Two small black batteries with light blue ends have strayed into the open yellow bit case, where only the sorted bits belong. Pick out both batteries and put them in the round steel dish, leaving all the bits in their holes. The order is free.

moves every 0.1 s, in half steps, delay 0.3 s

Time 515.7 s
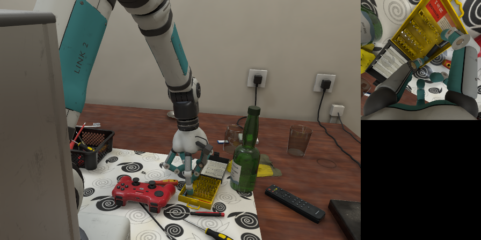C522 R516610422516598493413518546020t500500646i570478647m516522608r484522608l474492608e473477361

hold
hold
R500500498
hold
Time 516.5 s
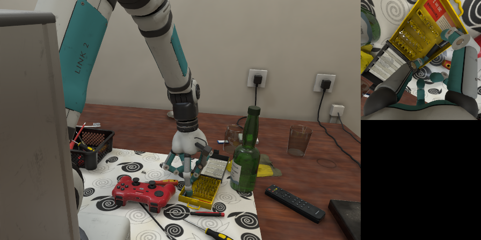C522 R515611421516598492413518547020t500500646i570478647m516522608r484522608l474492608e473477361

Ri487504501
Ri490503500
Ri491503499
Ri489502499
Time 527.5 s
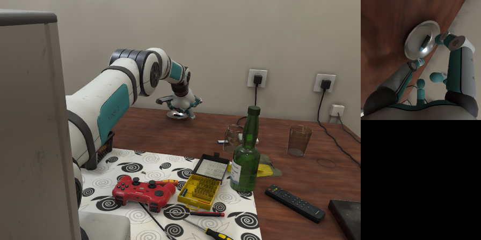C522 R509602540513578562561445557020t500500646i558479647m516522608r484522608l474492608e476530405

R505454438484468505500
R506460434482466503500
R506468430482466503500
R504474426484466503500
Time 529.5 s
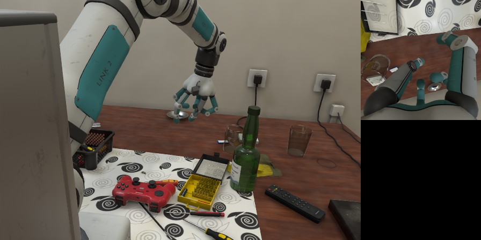C522 R513582463483599499458494591020t500500646i560480647m516522608r484522608l474492608e481489376

R500524428491468485500
R500530430493468486500
R500536434493470488500
R502544436495474488500
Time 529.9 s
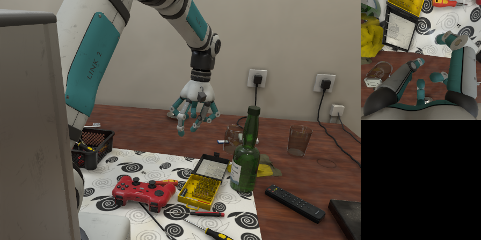C522 R514584446494599488437505577020t500500646i560480647m516522608r484522608l474492608e477483369

R501548440496484492500
R501548446
R502540458
R502530468
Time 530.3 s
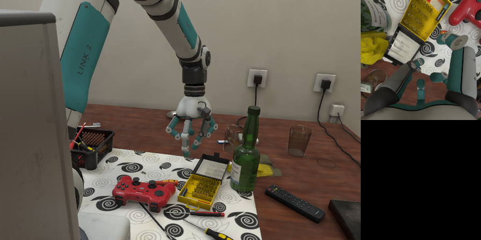C522 R515593432507598484422515561020t500500646i560480647m516522608r484522608l474492608e473478363

R499514482
hold
hold
hold
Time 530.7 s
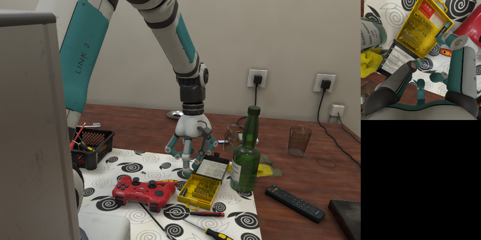C522 R515602422508598483421517559020t500500646i560480647m516522608r484522608l474492608e474477361

hold
hold
R500500500
hold
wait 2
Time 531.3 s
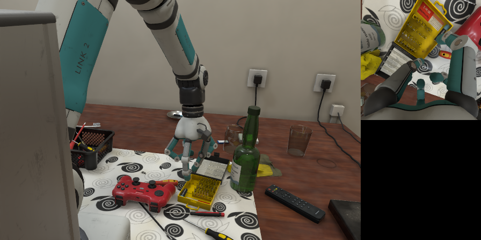C522 R515602422508598483421517559020t500500646i560480647m516522608r484522608l474492608e474477361

Ri506498501
hold
Ri506498500
Ri506498500
Ri505499500
Ri504499500
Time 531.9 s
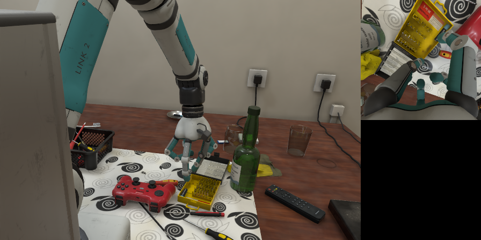C522 R515603422508598483421517559020t500500646i562479647m516522608r484522608l474492608e474478361

Ri504499500
Ri504499500
Ri504499500
Ri504499500
Ri504499500
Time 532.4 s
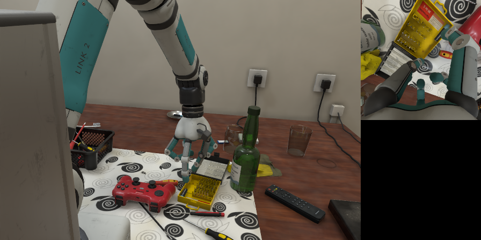C522 R515603422508598483421517559020t500500646i570477647m516522608r484522608l474492608e474478361

hold
R502500498i504499500
R502508496i504499500
R500518492498502500500i504499500
R500524492i504498500
R500526496i503499499
R500524498
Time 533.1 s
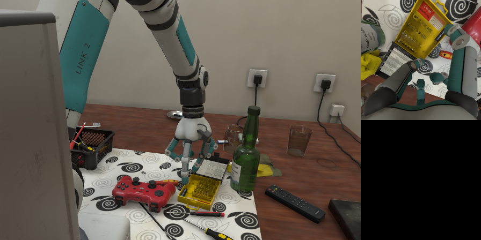C522 R515603422508598483421517559020t500500646i578475647m516522608r484522608l474492608e474478362

R500520498
R500514498
R500510498
hold
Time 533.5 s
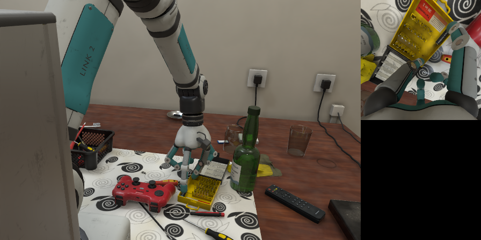C522 R516609421508598482422517559020t500500646i583473647m516522608r484522608l474492608e476480364

R498506498
hold
hold
Ri492502502
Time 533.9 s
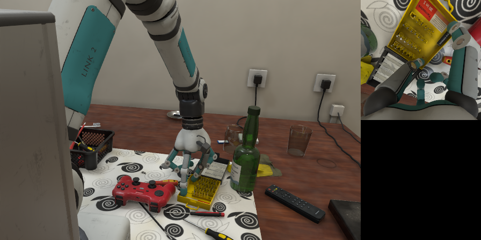C522 R516611421509598482421518559020t500501646i583473646m516522608r484522608l474492608e476480365

hold
Ri493502502
Ri494502501
hold
Ri496501500
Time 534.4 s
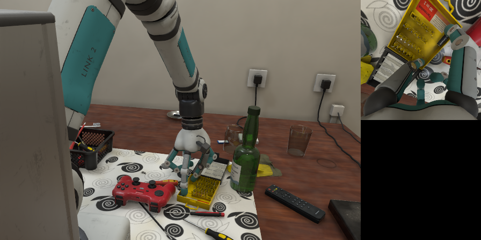C522 R516611421509598482421518559021t500501646i577475648m516522608r484522608l474492608e476480365

Ri496501500
Ri496501500
Ri496501499
Ri497501499
R500504498i497502499
Ri496502499
